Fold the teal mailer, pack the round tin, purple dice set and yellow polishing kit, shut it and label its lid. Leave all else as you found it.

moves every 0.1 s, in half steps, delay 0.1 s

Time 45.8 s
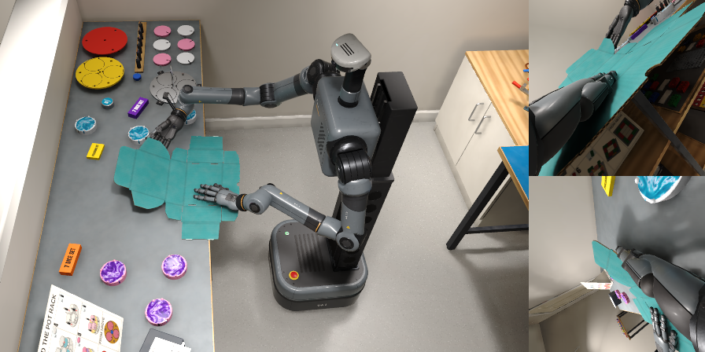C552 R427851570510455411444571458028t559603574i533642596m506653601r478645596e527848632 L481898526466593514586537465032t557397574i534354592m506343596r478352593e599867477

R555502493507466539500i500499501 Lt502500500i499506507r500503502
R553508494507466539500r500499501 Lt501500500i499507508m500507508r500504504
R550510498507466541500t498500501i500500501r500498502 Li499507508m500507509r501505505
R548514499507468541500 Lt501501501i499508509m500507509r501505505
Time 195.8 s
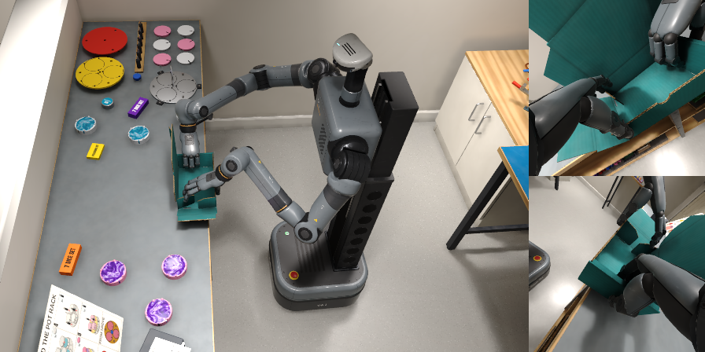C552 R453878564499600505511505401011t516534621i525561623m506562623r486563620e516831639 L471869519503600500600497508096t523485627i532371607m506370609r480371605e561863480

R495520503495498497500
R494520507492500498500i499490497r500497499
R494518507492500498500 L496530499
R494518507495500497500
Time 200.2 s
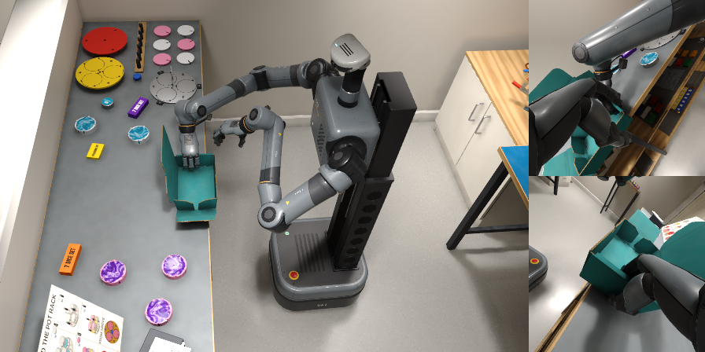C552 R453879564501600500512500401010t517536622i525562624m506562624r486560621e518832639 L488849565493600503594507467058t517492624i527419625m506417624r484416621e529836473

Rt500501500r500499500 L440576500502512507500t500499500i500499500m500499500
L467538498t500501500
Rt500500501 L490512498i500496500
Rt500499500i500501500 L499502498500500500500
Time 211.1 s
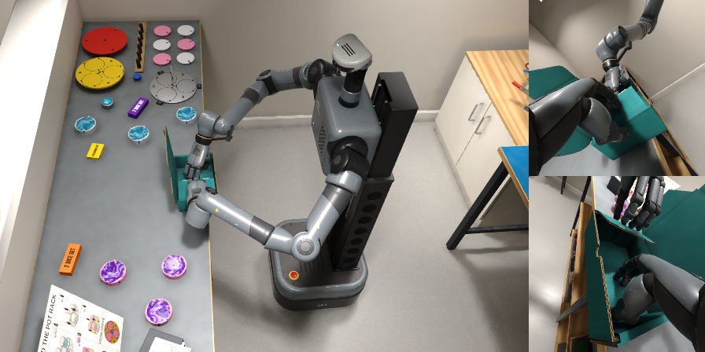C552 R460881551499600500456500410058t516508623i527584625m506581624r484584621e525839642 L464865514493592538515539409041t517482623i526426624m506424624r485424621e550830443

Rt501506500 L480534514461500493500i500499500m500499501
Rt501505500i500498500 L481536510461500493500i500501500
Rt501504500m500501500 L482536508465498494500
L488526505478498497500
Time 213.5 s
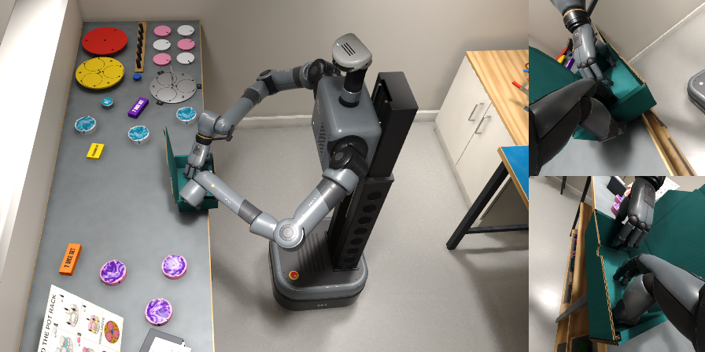C552 R460881551499600500456499410059t516509623i527585624m506583624r484584621e525840642 L461879513500600496516496401021t517469622i525432624m506432624r486432621e539825449

L496512481506500499500t501487496m500506498
L496512481508500500500t501487496i499515496m500507498
L496510483
Lt501487496i499517495m500509497r500504499
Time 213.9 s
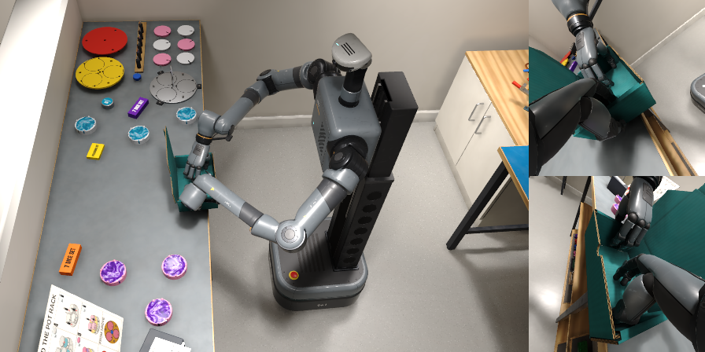C552 R460881551499600500456499410059t516509623i527584624m506584624r484584621e525840642 L461879512499600502515502401019t517467622i525431625m506431624r486432621e541826448

R499532504 L495510485t501486496i499518495
Lt501486495i499518494r500505499
Lt501486495
Lt501484494i499519494m500510497r500504499
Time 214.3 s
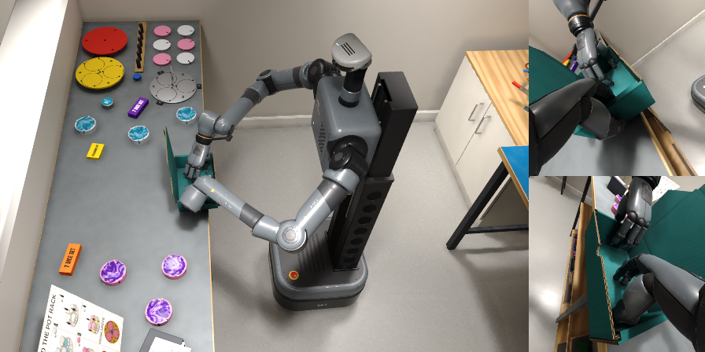C552 R460881551499600500456499410059t516509623i527584624m506583624r484584621e525840642 L461879512499600502516502401014t517464621i525434624m506433624r486434620e541826447

L494508490504498501500t501486495r500504499
L495506488508498502500
L494502490508500500500t502488496m500506499r500500501
L494502490508500500500t502488496i499515495m500507498r500501500
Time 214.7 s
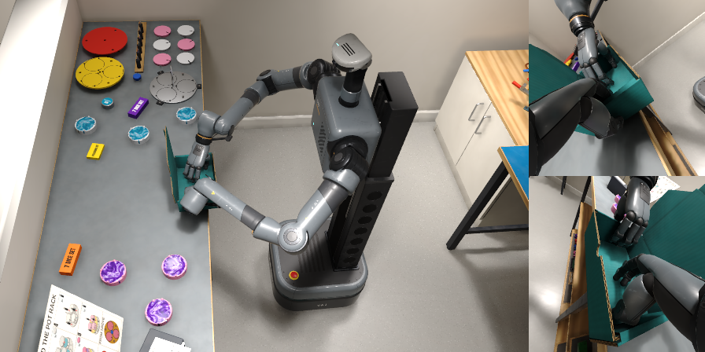C552 R460881551499600500456499410059t516508623i527583624m506583624r484584621e525840642 L462879511498600504517505401005t517460620i525439623m506438623r486437619e543827447

R501532506 L494504492506500501500m500508497r500502500
Lt501487495i499517494m500509497
hold
L494504492r500503499
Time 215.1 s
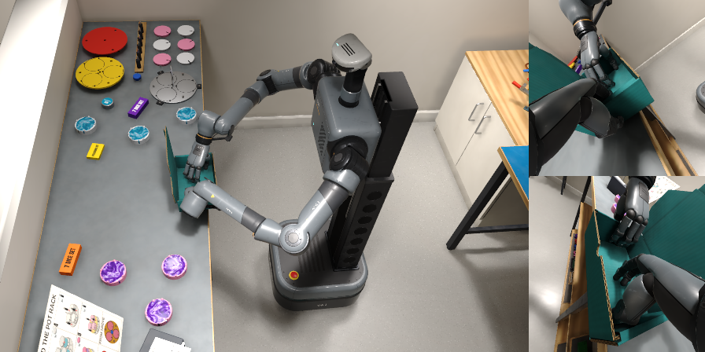C552 R460881551499600500456499410059t516508623i527584624m506583624r484584621e525840642 L462879511498600508516509402004t517460621i525440624m506439624r486438620e543828447

R499530504t500502501 L494504490t501489496i499513495m500506497r500502499
R499508504 Lt501496499i500505499m500502499r500501500
R500480502t500501501i500500501m500501501r500501500 L494504492t500501500i500499500m500499500r500499500
R499442487498512501500t500499500i500501500 L495504497496500499500
R503412470495524505500i500501500m500501500 L499502504492500498500
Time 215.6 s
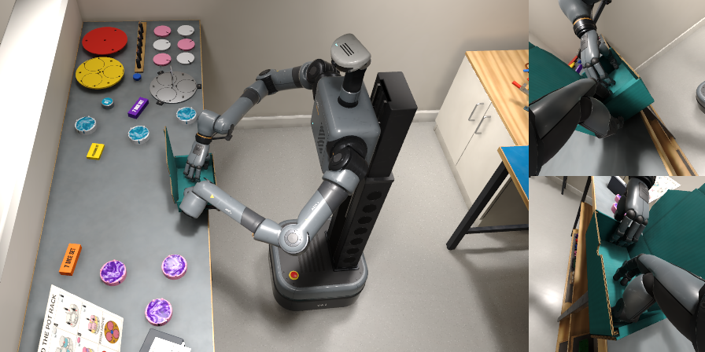C552 R460878551500600500455500411058t516510624i527584625m506584625r484584621e524838642 L461879510498600508516508402007t517461621i525438624m506438624r486437620e543827447

R514414460495530505500 L500500508490500498500t500499500i500501500m500501500
R525426457493530504500 L500500508490500500500r500501500
R547450452493528504500 L498500508494500501500t500498500r500502500e489488502
R568474448495528503500 L499500504498500500500t500497499e496492499
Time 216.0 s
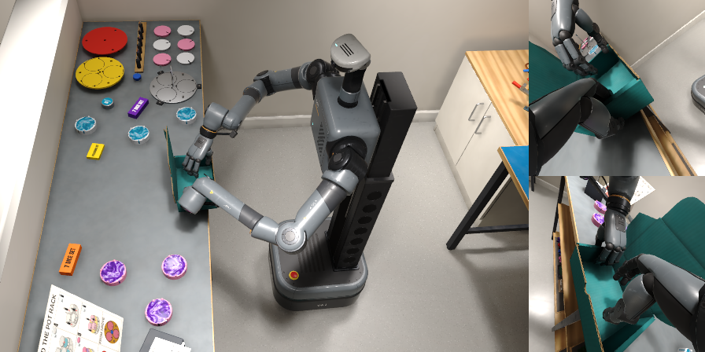C552 R463862543496600496439495421059t516509623i527584625m506585625r484584621e523839639 L461879511499600501516501401008t517462621i525438624m506438624r486437620e541826447

R578488441497524503500 Li500501499
R574496433497520503500 Lt500496498i500502499m500501499
R560510422498514501500
R542520418498508501500
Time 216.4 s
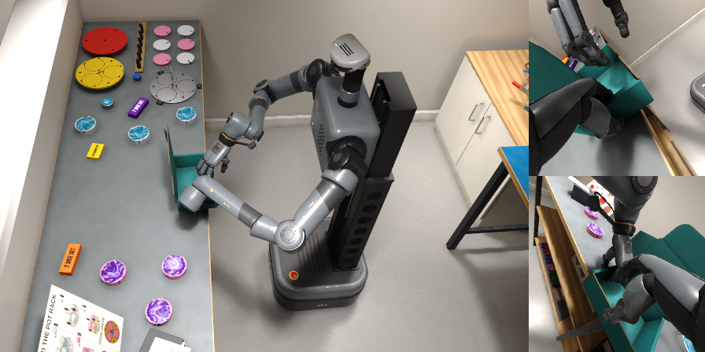C552 R478858530493600494426490434059t516509623i527584625m506585625r484584621e523845630 L461879511500600500516500401007t516462621i525438624m506438624r486438620e541825447

R524516444 Lt501496499
R509508480500502500500
hold
Lr500501500
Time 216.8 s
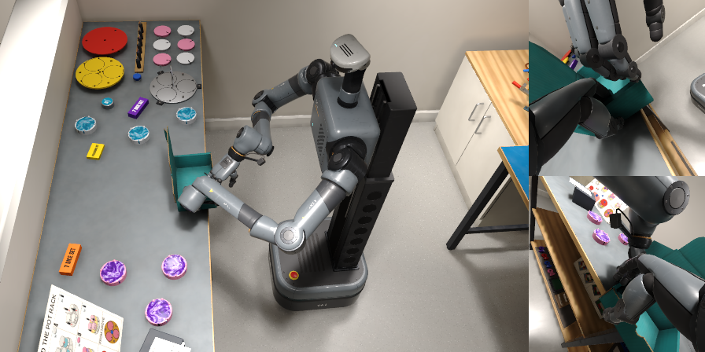C552 R484861518491599494423490437059t516509623i527584625m506585625r484584621e522848620 L461879511500600500516500401007t517461621i525438624m506438624r486438620e541825447

Lt501495499i500503500
Lt501495498m500502500
Li500503499
R500500502
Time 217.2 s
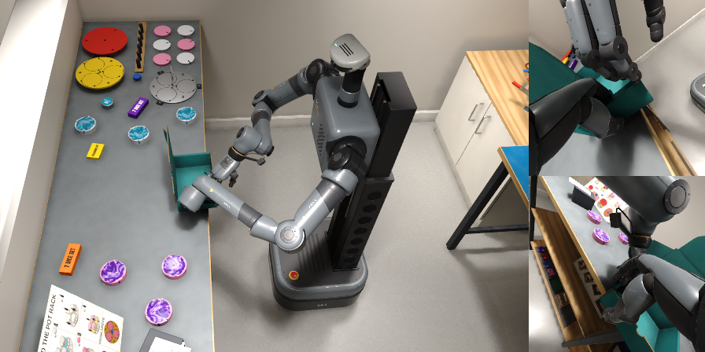C552 R484861518492599494423490437059t516509623i527584625m506585625r484584621e523848620 L461879511500600500516500401006t517461621i525438625m506438624r486438620e541825447

hold
Lt501494498i500503499
hold
Lr500501499
R498508500
R496520501500498500500
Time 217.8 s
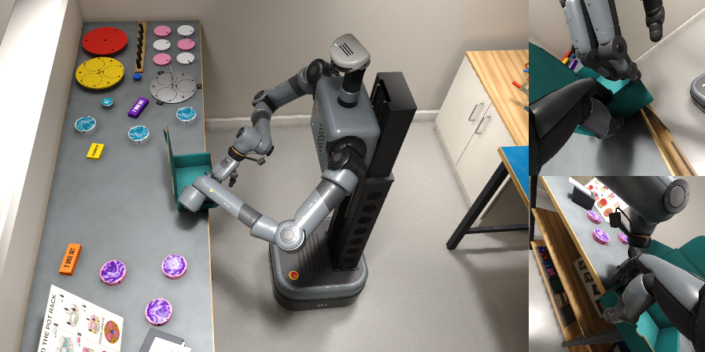C552 R484861519492599494423490437059t516509623i527584625m506585625r484584621e523848620 L461879511500600500516500401006t517461621i525439624m506438624r486439620e541825447

R494528501 Lt500493497m500501499
R496526501500498500500
R498520500 Li500504499r500501500
hold
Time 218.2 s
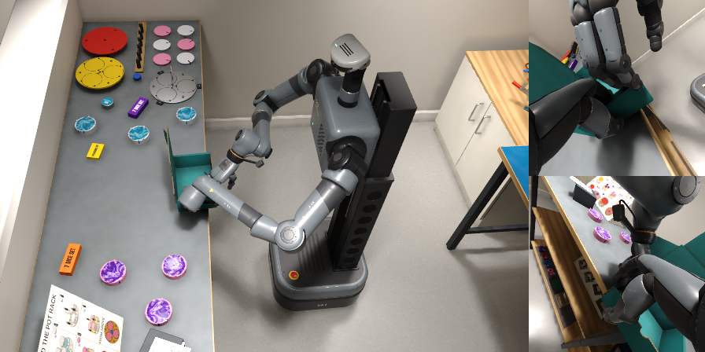C552 R483865519491599493424489436059t516509623i527584625m506584624r484584621e524849622 L461879511500600500516500401006t516461621i525439624m506438624r486439620e541825447

R498516501 Lt501493498m500502499
Rm500504502
hold
Rm500505502 Lt501498500m500501500r500499501
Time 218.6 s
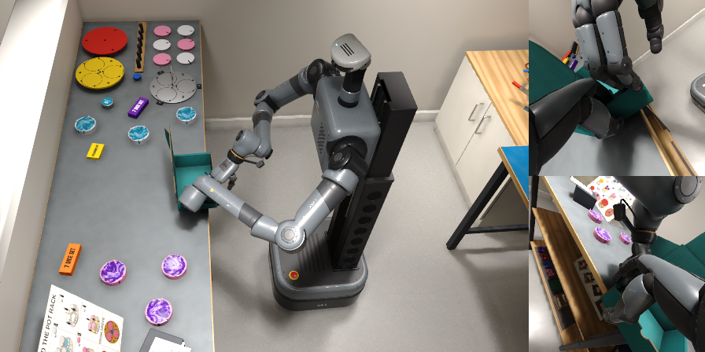C552 R483865518490599493424487436058t516509623i527584625m506582623r484584621e524849622 L461879511499600500516500401006t516461621i525439624m506438623r486439620e541825447

Lt502490496i499509497m500503499r500501500
R498516501m500505503 Lt503480492i499514495m500506498r500502500
Rm500505503 Lr500503499
R498518501m500506503 Lm500506498
R498520501 Lt503480491i499514495
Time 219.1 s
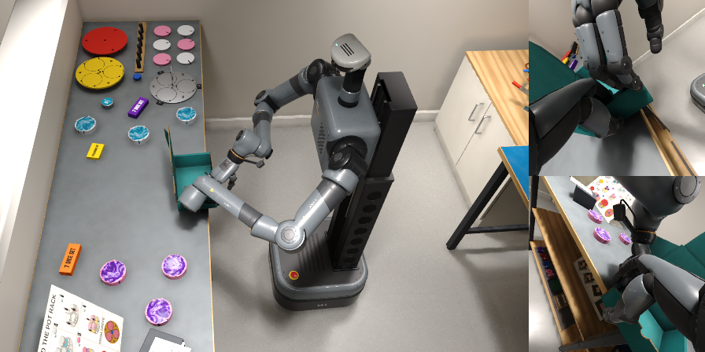C552 R483865519490599492424487436058t516509623i527584625m506583624r484584621e524849622 L461879511499600500516500401004t516460621i525440624m506439623r486439620e541825447

R498524501m500507503 L498502500498500500500
R496528501 L498504500496500499500
R495530503m500508503 L498506501494500499500
R495534503e501498504 L498508501492500498500
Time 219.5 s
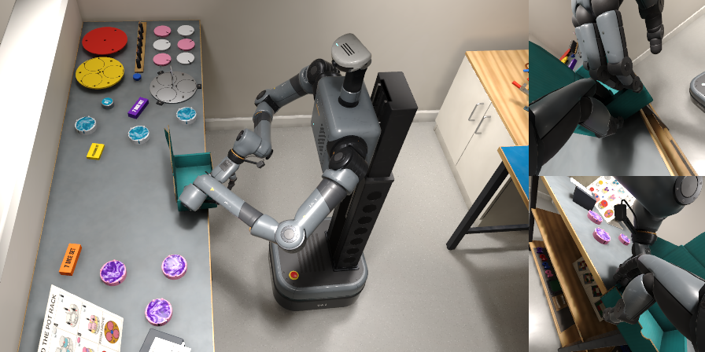C552 R483865518489599492424486436058t516509623i527584625m506583624r484584621e525849622 L461879511499600498516498401004t516460621i525440624m506439624r486439620e541825448

Rm500509504
R496534501
Rm500509504 L498508500499500498500
hold
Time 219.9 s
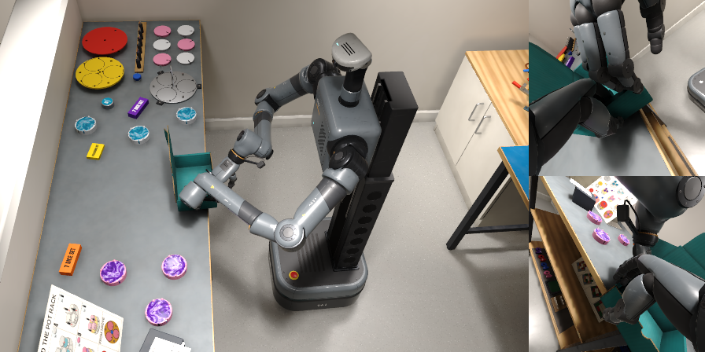C552 R483865518488599491424485436059t516509623i527584625m506583624r484584621e524849623 L461879511500600495517495401004t516460621i525440624m506439624r486439620e540824448

Rm500510504
hold
Rm500511504
R496532501 L498506500t502488496i499508498m500504499r500501500
R496526501 L498502500502502499500t500499500i500501500m500501500r500501500
R498518501m500511504 L498500500t500501500i500499500m500499500r500499500
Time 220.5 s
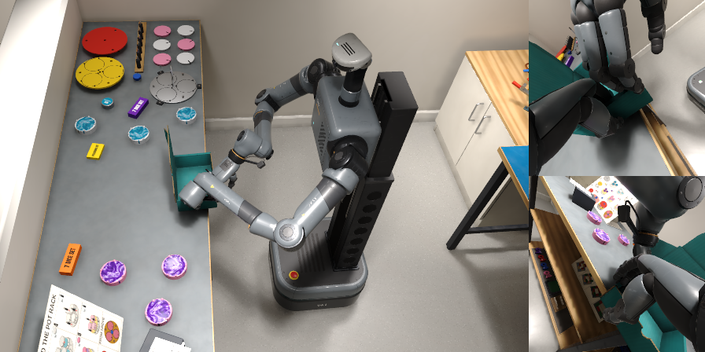C552 R483865519488599491424485436059t516509623i527584625m506584624r484584621e525849623 L461879511500600495517495402005t516461621i525440624m506439624r486439621e539824448

R498514500 L498496500502500500500t500501500i500498500m500498500r500498500
R496512499 L495490503502498500500t500501499m500497499r500497500
R496512499 L492482508t501501500i500497500m500497500r500497500
R498506501 L491468510504498501500t501510500i501492500m500492500r499492500
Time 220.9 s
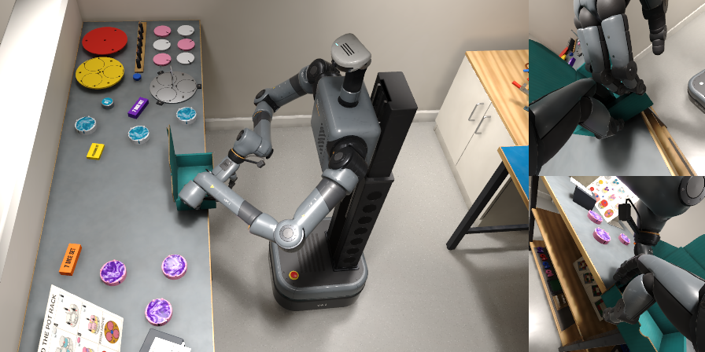C552 R483864518489599492424487436062t516509623i527584625m506591627r484584621e524848622 L460877512500600496517496401012t515465622i525437625m506436624r486436621e539824448

R497494503 L494450507506498501500t502519501i501487500m500487501r499490500
R494484515501498496500 L496436499506500501500t502527500i502483500m500483500r499484500
R488482534500496500500m500495498 L500426492t501519501i501487500m500487500
R481488553500494500500m500491497 L504436491t500508501m500493500r499491500
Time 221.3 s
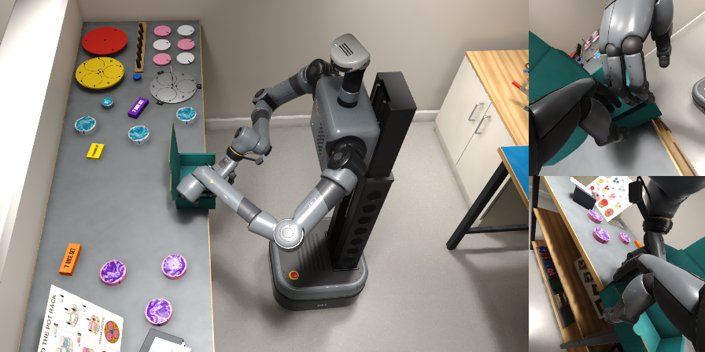C552 R481862522491599493425489435063t516509623i527584625m506593627r484584621e524847625 L459864512499600500517500402054t517489623i527420625m506419624r484420621e539820446

R476492564498492501500 L503466497
R475494568498492501500
R476496566498492501500m500498499
R481498553498494501500
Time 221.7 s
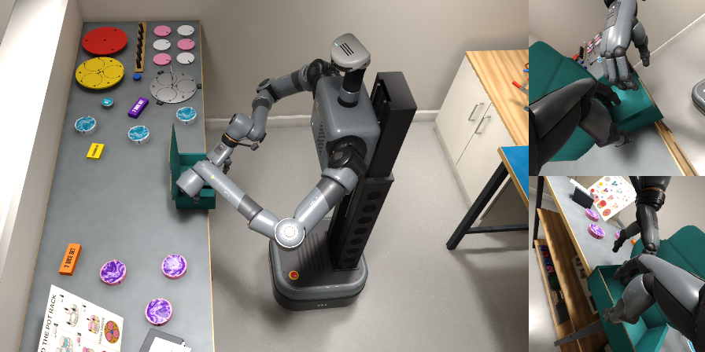C552 R477861535491599491428487432060t516509623i527584625m506586625r484584621e527845635 L460859512499600500517500402057t517490624i527417625m506417624r484416621e539818446

R492498527
hold
R499500498502500500500
L500502498
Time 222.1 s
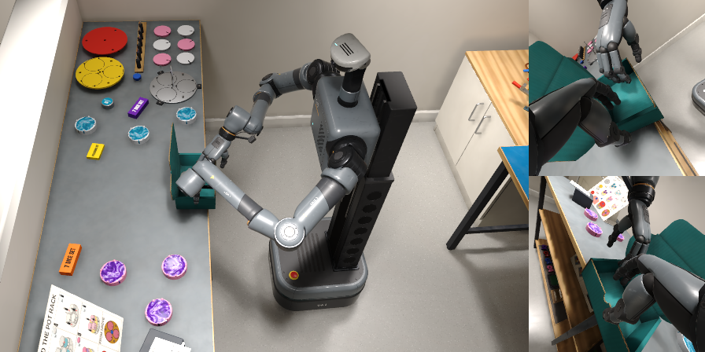C552 R475860540490599490430486430059t516509623i527584625m506585624r484584621e529844642 L460860512499600500517500401057t517490624i527417625m506417624r484416621e539818446

hold
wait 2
R502500500
L500500500
hold
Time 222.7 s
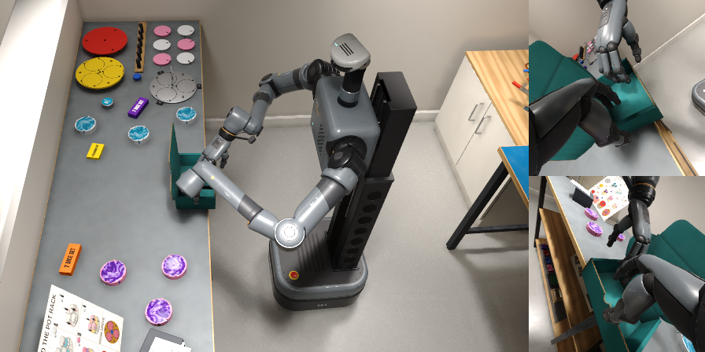C552 R475860540490599490430486430059t516509623i527584625m506585624r484584621e529844641 L460860512499600500517500402057t517490624i527417625m506417624r484416621e539818446

hold
R461492524503492497500t500501500i500499500m500499500r500499500 L500498447510496502500
R428492544508484494500 L501498391519492505500
R434518542510480492500 L499498366523490506500e560494455
R460554531510480492500 L493498375523492506500
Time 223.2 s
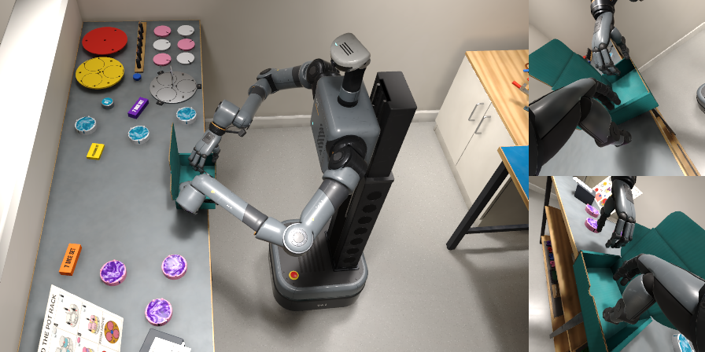C552 R465860546494600493435491425058t516509623i527584625m506584624r484584621e526839644 L460859498497600509521510403057t517490624i527417625m506416624r484416621e545819441

R480584532510482492500 L462492411523492506500
R494596532508482494500 L426486449523490506500
R499576520e511506507 L401484483523490506500
R500548508502498499500 L397488510521492505500
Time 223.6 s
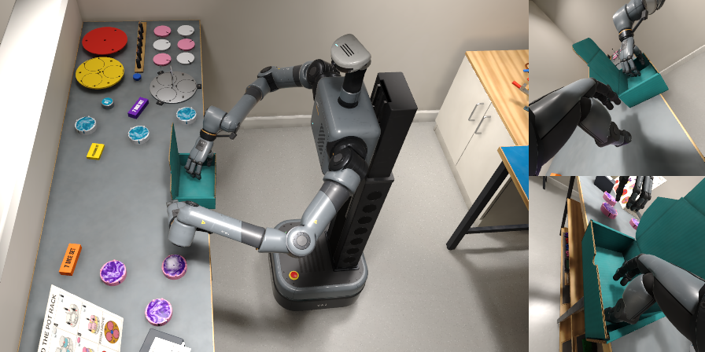C552 R462877552500600500446500416058t516510623i527584625m506584624r484584621e526838646 L449857481491596527527528408057t517490624i527417625m506416624r484416621e546819441

R501534502 L426498552514494503500
R500530498500500500500 L464506582506498501500
R502532500t500502501 L510508560501504502500
R501532502t501503501m500501501 L542506520500508502500e539514466
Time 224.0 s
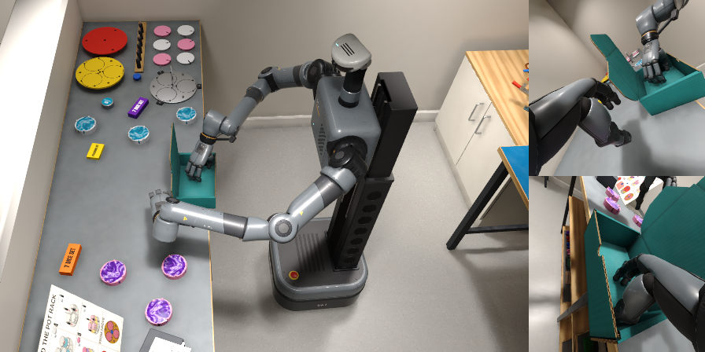C552 R462881552499600500446499416058t516508623i527582624m506583624r484584621e527838646 L437856493489593536528538412057t517490624i527417625m506416624r484416621e533820453

L555508501500502500500
Rt501503501i500502501 L558508508500496498500
Rt501504501 L552506525500488498500
Rt501506501i500504501 L543502537500478500500
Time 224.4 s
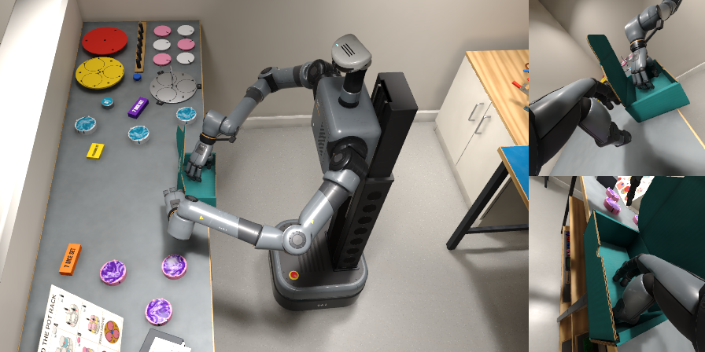C552 R462881552499600500446499416058t516507624i527581625m506581624r484584621e527839645 L449857495488593535529537412057t517490624i527417625m506416624r484416621e543823444

R503534505t502506500m500503501 L531500542500472500500i500498500
Rt501502500i500503500m500502501 L519500542500466498500
Rt501504500i500499500m500500501 L509498539502464499500i500496500
Rt501508500i500497500m500499500 L503498538502464500500i500495500
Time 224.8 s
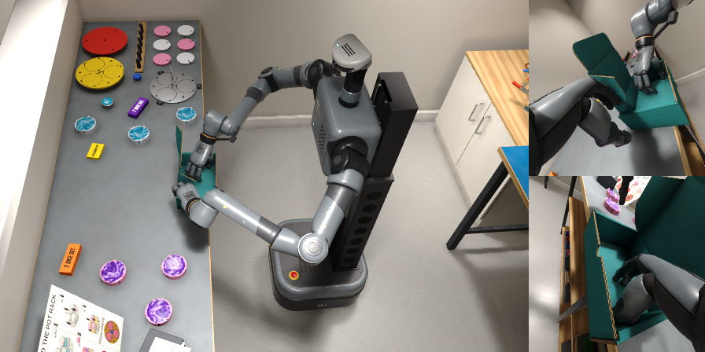C552 R462881552499600499446499416058t516508624i527581625m506582624r484584621e527839646 L456857502480593531549537421056t517490624i527419625m506416624r484416621e556823437

Rt501507500i500498500 L498498533502470500500
R503532505t501506500i500499500 L495500521500482500500
R503520503t501505500 L489504493498508500500i500496500e493502504
R503506505t501503500i500501500m500501500 L483508467498536500500e478508513
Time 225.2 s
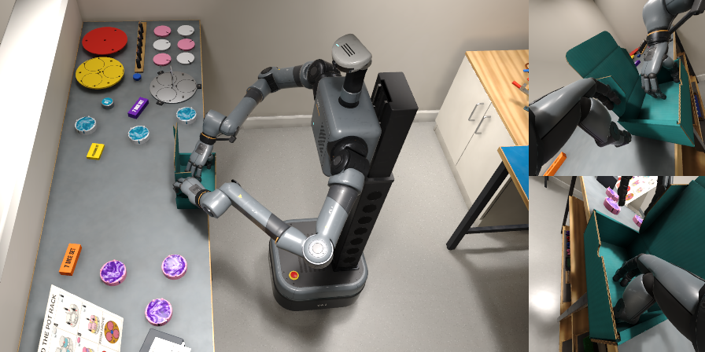C552 R462881552499600500446500416057t516508624i527582625m506582624r484584621e527839645 L457857507475593528562537430057t517490624i527416625m506417624r484416621e560822434

R501492502 L471508442500552500500i500498500e452512528
R500478500t501500500 L461504429502554500500
R500476498i500501500m500501500 L471498448502538500500i500501500
L490498481500516500500i500503500
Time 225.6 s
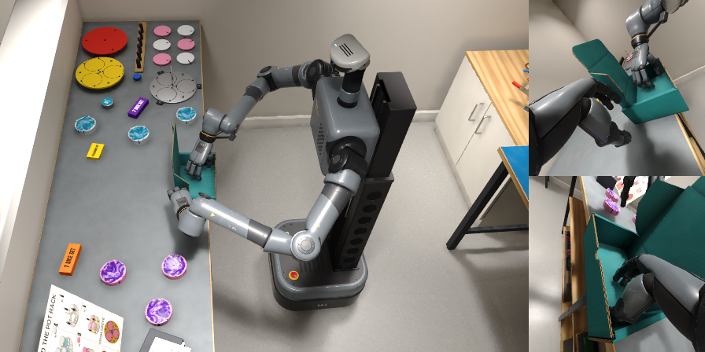C552 R462878553500600500446500416056t517510624i527582625m506582624r484584621e527838646 L450858495486593535534538414059t517490624i527414625m506417624r484416621e551824439

hold
L500498500
R500500500 L498500500500500500500
hold
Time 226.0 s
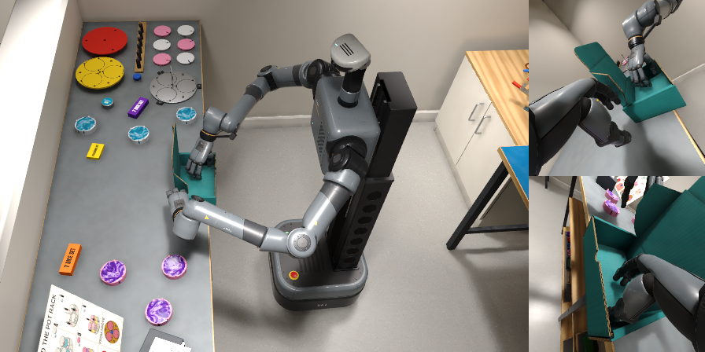C552 R463877553500600500446500416057t517510624i527583625m506583624r484584621e526837646 L450858494487593535531537412057t517490624i527417625m506417624r484416621e548824441

hold
hold
R508452500495494503500 L544500471495494497500
R515404497491488504500 L584504442489488493500
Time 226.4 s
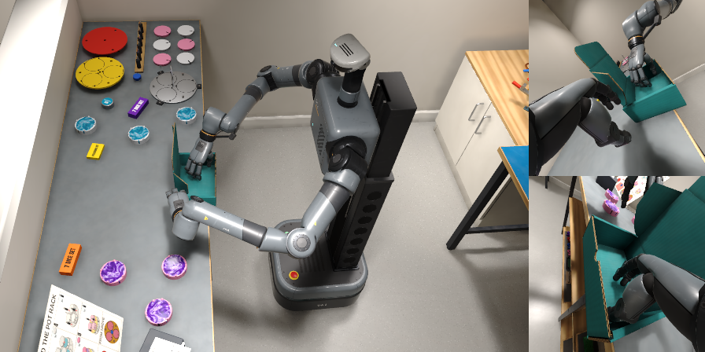C552 R463877553500600500446500416057t517510624i527583625m506583624r484584621e526837646 L451858494488593535531537412057t517490624i527417625m506417624r484416621e547824441

R521382497488486505500 L604504428487488493500
R523382497489486504500 L603504430487488493500e603450449
R518386500489486504500 L598506433485488492500e599436458
R515388499489486504500 L589506445486488490500e594430469
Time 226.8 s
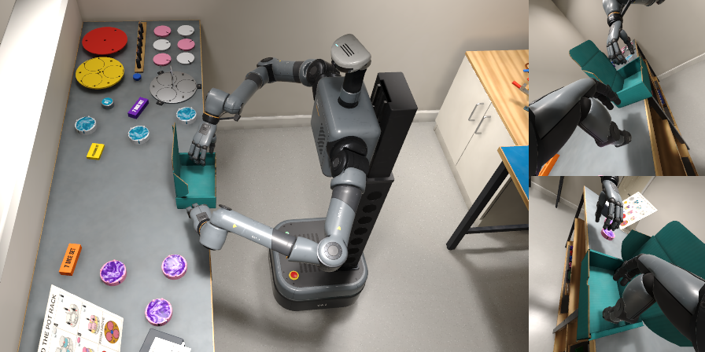C552 R467851552497600491456491411057t517510624i527583625m506583624r484584621e525830651 L473859478489596525541527413057t517490624i527417625m506416624r484416621e569817429

R515390499489486504500 L559504487488490491500e553446484
R513396507489486504500 L522502536489490493500e512468495
R490432533491490502500 L488502577491490494500
R465472561494494501500 L467500605491492494500
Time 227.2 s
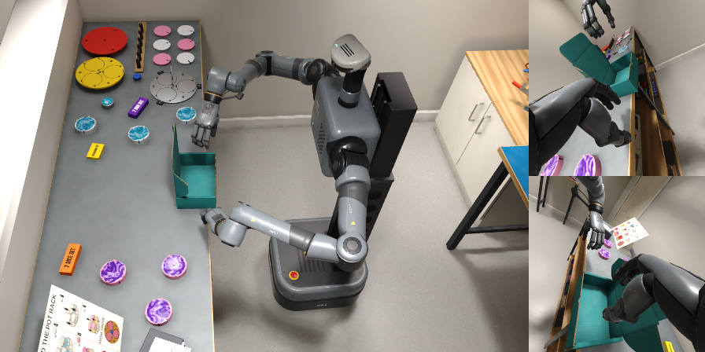C552 R469828552495598482466482408057t517510624i527583625m506583624r484584621e522823653 L483860478493599515550517415057t517490624i527417625m506416624r484416621e581805425

R447502584496496499500 L459498618491492496500
R439516592498496500500 L459496620491490496500
R438522594 L461496618493490496500
R438520594500498500500 L461498618493492496500
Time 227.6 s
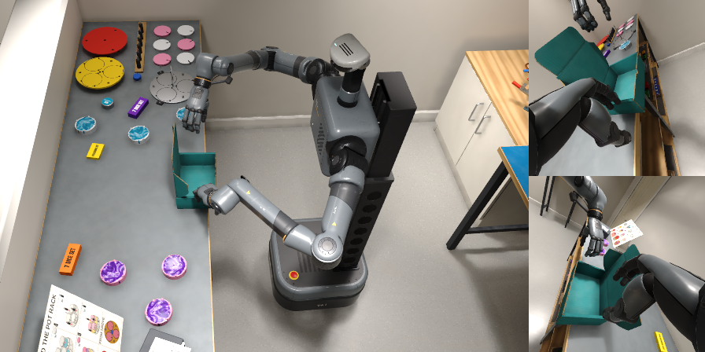C552 R458829571495598480468479407057t517510624i527583625m506583624r484584621e526821658 L474859503497600508556508417057t517490624i527417625m506416624r484416621e566812429

R438520596498498501500 L461498618493492496500
R436522596 L461502612492492498500
R436522596500498500500 L468526581492492498500
R438520594500498500500 L478554540
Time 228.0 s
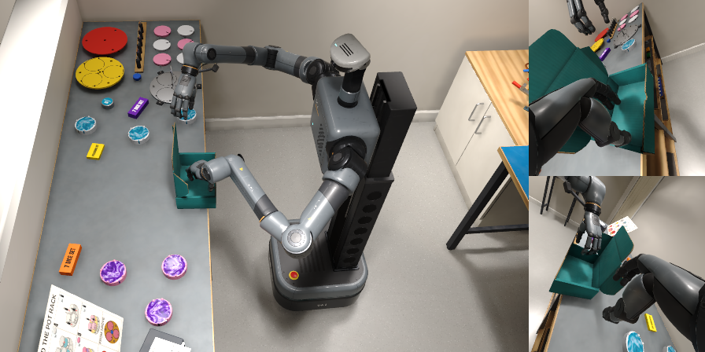C552 R442834594495597478470478407057t517510624i527583625m506583624r484584621e527821659 L466861529499600500561501421057t517490624i527417625m506416624r484416621e543822444

R439520592500498502500 L486586497
R442520587500498502500 L493600470500500500500
R450524562498496501500 L498580473
R460530528496494501500 L498550489
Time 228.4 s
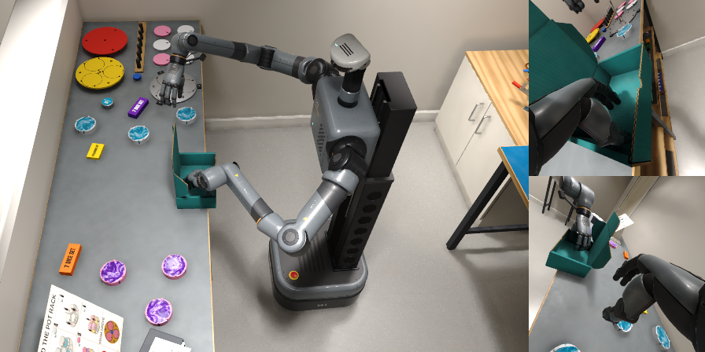C552 R431838611495597476472476407057t517510624i527583625m506583624r484584621e523819656 L464878526500600500562500421057t517490624i527417625m506416624r484416621e544827446

R478538470495492503500 L500536500
R494542420493490504500 L500532498
R500546397491488504500 L503534495
R497550392491488504500 Lt500496500i500502500m500501500
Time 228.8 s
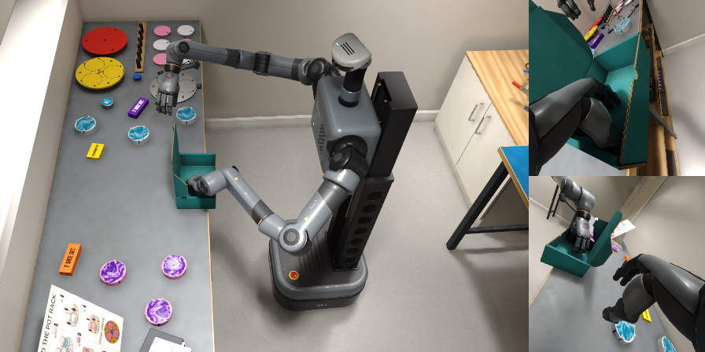C552 R428847599495595470481469407057t517510624i527583625m506583624r484584621e517823647 L464881526499600499562500421059t517492623i527417625m506416624r484416621e544830447

R495552392489488504500e489530460 Lt500492500i500504500m500502500
R501546402489488504500e492526465 Li500505500
R525528448493496502500 Li500504500
R548514495 Lt500492500
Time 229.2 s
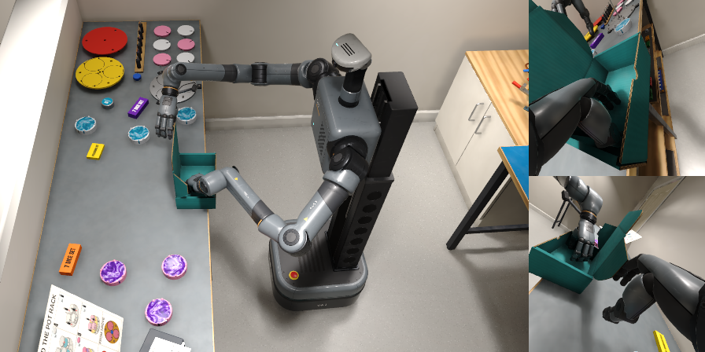C552 R429855580495593463489463408057t517510624i527583625m506583624r484584621e516828640 L464881526499600500562500421059t517493623i527417624m506417624r484416621e544830447

R561506519500506500500 Lt500493500i500503500
R563508513500510500500 Lt500494500
R559508494500516498500 Li500502500
R553508476500522498500 Lt500494500
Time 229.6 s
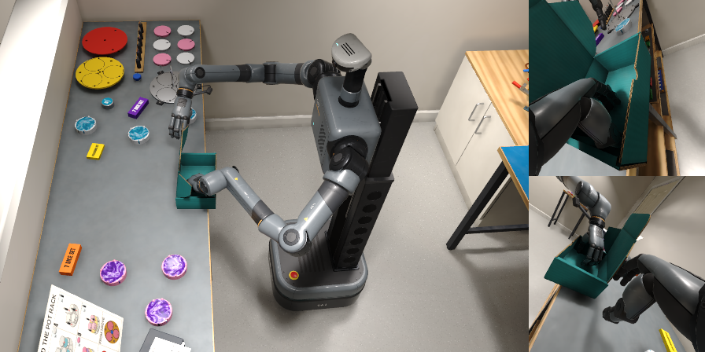C552 R443857583492593464483463409057t517510624i527584625m506583624r484584621e528834651 L464881527499600500562500421059t516493623i527418624m506418624r484416621e544830447

R541504465500528498500 Lt501495500
R530500460498532500500 Li500501500m500500501
R520498458498536500500
R512498458500538500500 Lt501496501i500500501
